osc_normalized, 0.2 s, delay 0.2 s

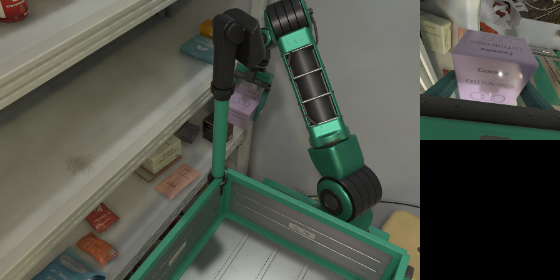R 563 409 375, -37 8 -92, -1 -100 -9, 111. Camera -528 -120 1343, 63 38 -68, 53 -85 2

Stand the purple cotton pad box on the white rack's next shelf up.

[-0.050, 0.100, 0.262, -0.014, 0.001, 0.019, -0.68]
